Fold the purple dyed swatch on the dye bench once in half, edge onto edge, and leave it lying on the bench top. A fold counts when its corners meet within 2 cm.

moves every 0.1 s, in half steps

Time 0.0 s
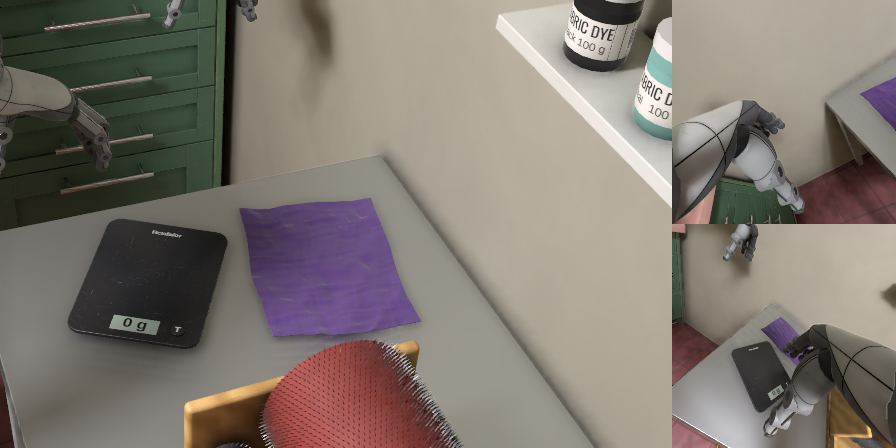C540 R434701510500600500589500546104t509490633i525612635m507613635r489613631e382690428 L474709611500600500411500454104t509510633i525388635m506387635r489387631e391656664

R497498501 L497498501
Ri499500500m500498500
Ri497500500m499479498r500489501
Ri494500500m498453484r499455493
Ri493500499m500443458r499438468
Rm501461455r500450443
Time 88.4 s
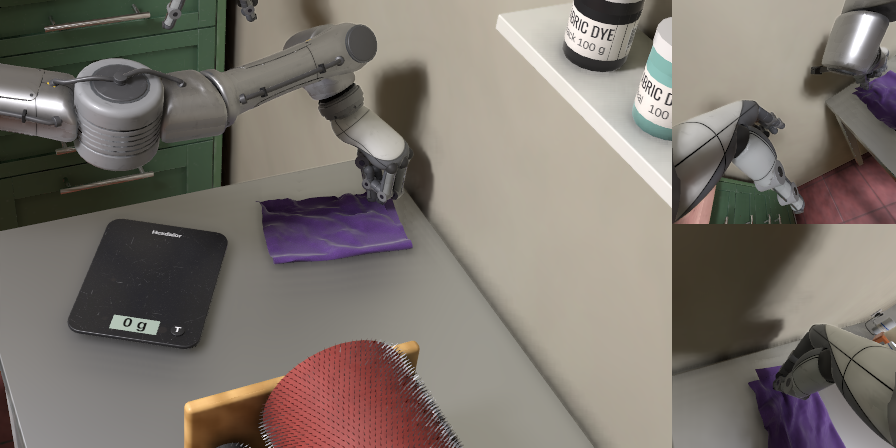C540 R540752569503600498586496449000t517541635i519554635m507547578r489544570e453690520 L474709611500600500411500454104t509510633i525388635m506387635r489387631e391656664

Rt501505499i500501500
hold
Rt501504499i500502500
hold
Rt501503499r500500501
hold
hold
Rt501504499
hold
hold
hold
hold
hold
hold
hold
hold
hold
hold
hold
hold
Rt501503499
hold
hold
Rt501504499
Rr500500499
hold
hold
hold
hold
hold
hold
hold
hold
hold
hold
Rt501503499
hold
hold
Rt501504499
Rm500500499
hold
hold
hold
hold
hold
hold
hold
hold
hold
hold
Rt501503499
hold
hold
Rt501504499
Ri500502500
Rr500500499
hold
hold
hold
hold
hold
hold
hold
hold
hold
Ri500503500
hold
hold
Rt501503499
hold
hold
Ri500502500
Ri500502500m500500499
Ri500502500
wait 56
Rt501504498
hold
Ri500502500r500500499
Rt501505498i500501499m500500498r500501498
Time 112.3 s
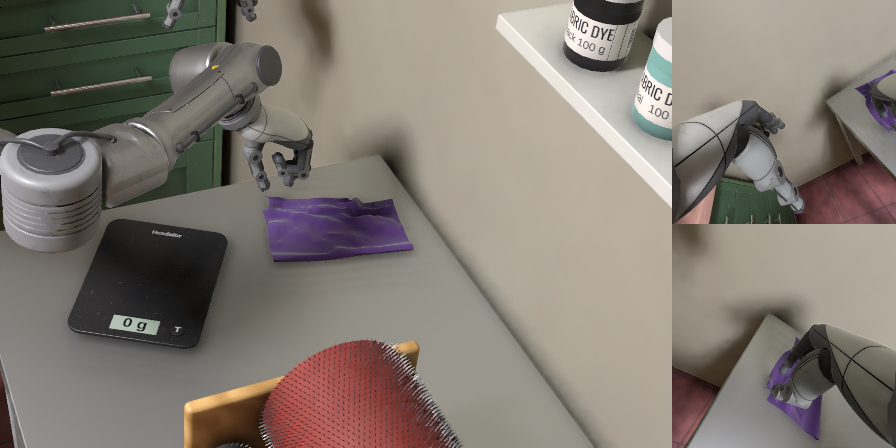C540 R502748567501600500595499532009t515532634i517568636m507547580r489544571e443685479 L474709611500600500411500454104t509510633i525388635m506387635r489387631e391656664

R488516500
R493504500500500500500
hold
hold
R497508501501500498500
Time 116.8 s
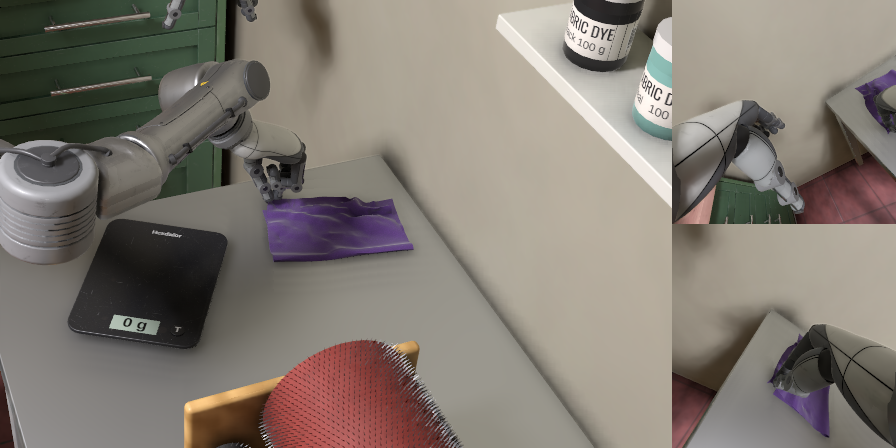C540 R501753567506600502594494533000t517544635i518557636m507547576r489544568e442687477 L474709611500600500411500454104t509510633i525388635m506387635r489387631e391656664

R495490504t498489499i498512500m500500504r500499503
R494490506t498488499i498514499r500499503
R495492504i499510499r500500502
R496494502
hold
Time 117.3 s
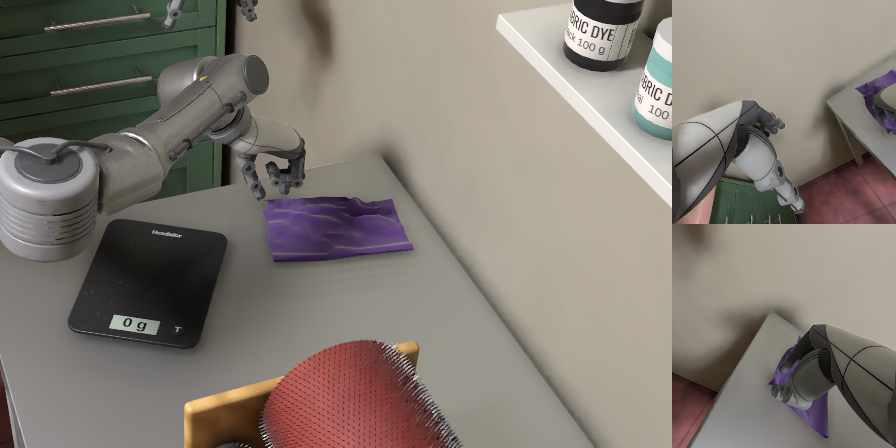C540 R501752568506600502594494533010t515532634i517569635m507547580r489543571e442687477 L474709611500600500411500454104t509510633i525388635m506387635r489387631e391656664

hold
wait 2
R504498505500502500500t499497500i499504500
R513498510499506502500t499493500i500508500
R521500512498508503500t499490500i500510500
R523500513498508503500t499492500i500509500
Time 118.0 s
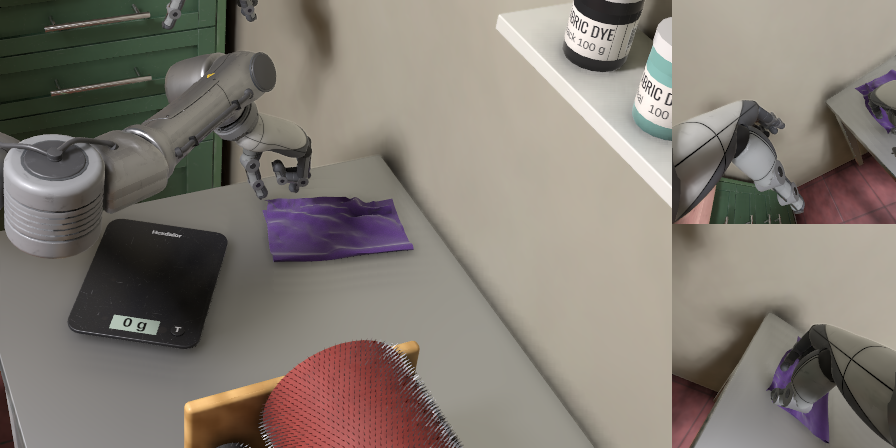C540 R504752569504600501595495530021t514525634i517576636m507547580r489543571e444688480 L474709611500600500411500454104t509510633i525388635m506387635r489387631e391656664

R519500511498508503500
R515498511498508503500
R508498507
R501498503500502500500
hold
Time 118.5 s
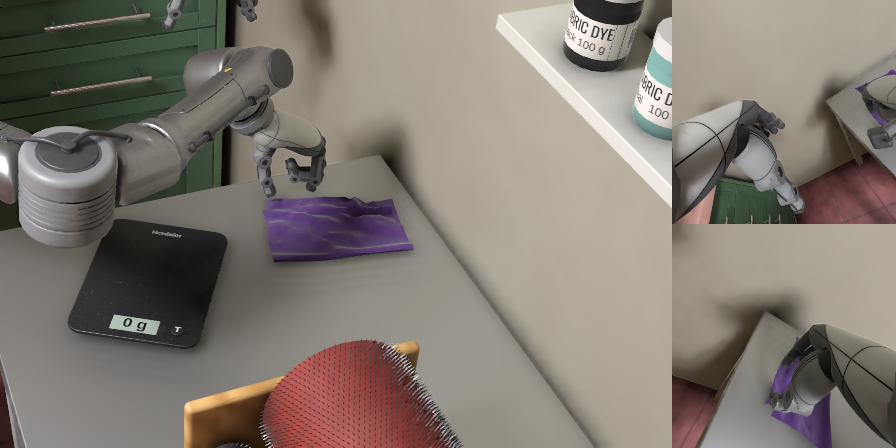C540 R508752571502600500597498525028t514520634i516582636m507547580r489543571e446688485 L474709611500600500411500454104t509510633i525388635m506387635r489387631e391656664

hold
hold
R498506499500502500500
R500514500500506500500
R499520502500508500500
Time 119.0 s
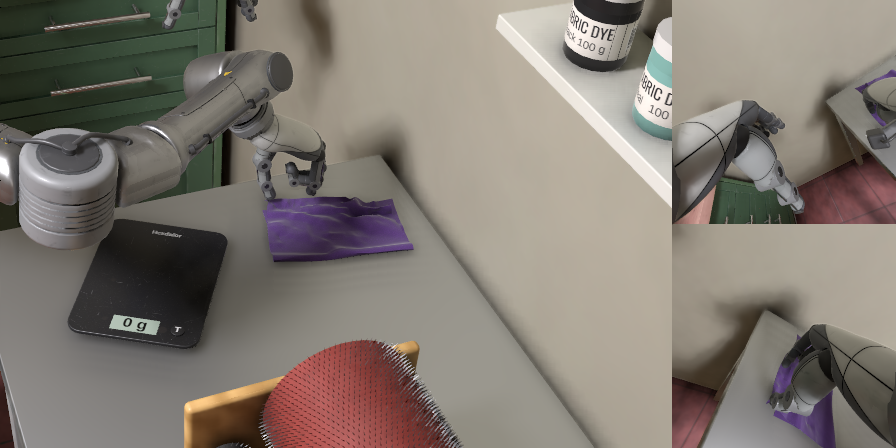C540 R508754571502600501597498522028t514520634i516582636m507547580r489543571e446689485 L474709611500600500411500454104t509510633i525388635m506387635r489387631e391656664

R499518502500506500500
R497510501500504500500
hold
hold
hold
R499500497
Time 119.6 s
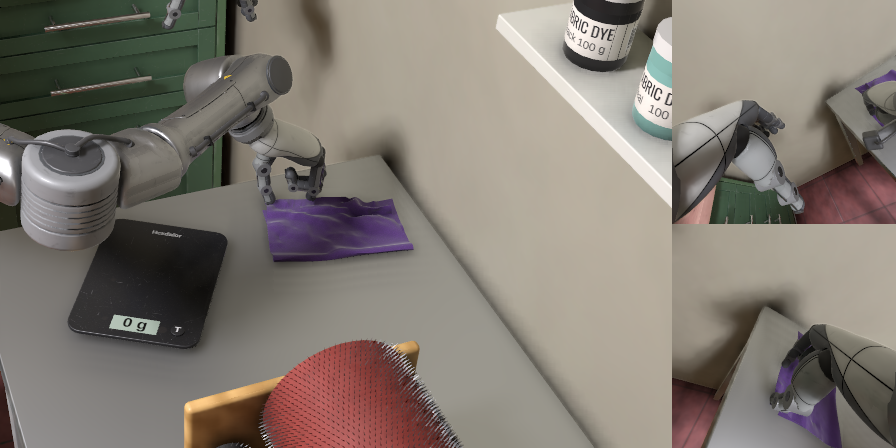C540 R508756571501600501598499520027t514521634i516582636m507547580r489543571e446691486 L474709611500600500411500454104t509510633i525388635m506387635r489387631e391656664

R501500494t500499501
R501500489
R500500488
R500500488t500499500
R500500488
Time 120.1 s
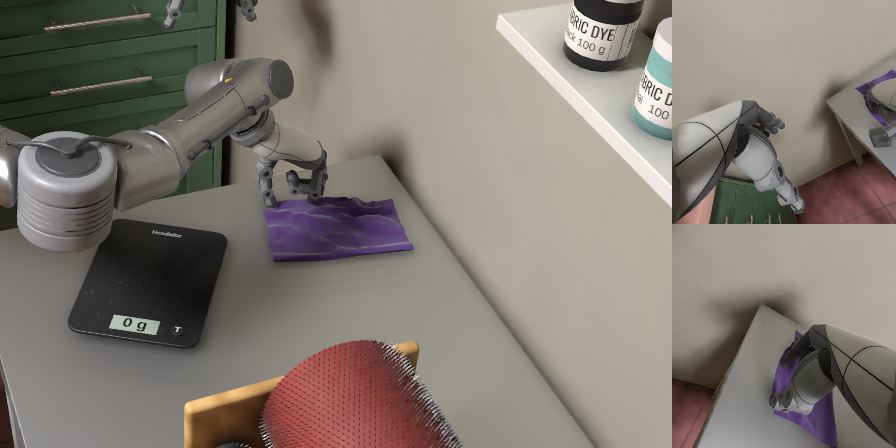C540 R508756568501600501598499520028t514520634i516582636m507547580r489543571e446690485 L474709611500600500411500454104t509510633i525388635m506387635r489387631e391656664

hold
hold
hold
R497492501
R497482501
R498466499
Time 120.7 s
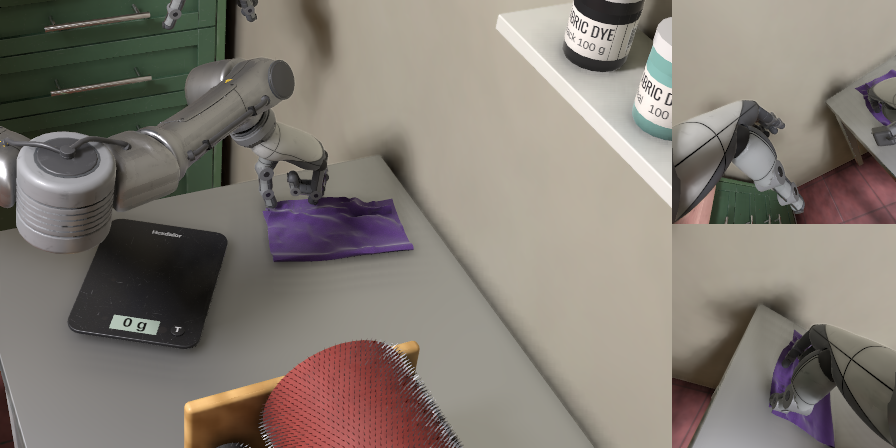C540 R509755568501600500598499520028t513520634i516582636m507547580r489543571e445689484 L474709611500600500411500454104t509510633i525388635m506387635r489387631e391656664

R501454498
R504444498
R506442497
R506452497
R504468498
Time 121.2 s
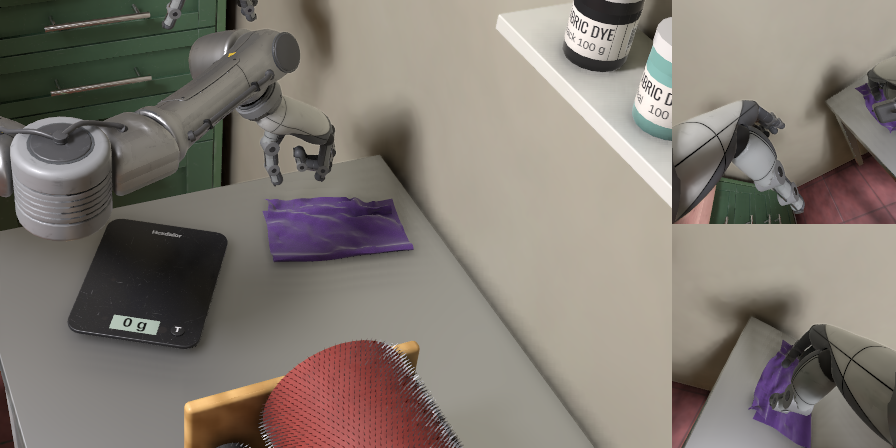C540 R510743567502600501598498520028t513520634i516582636m507547580r489543571e445684483 L474709611500600500411500454104t509510633i525388635m506387635r489387631e391656664

R499484497
R498492499
hold
hold
R493508505
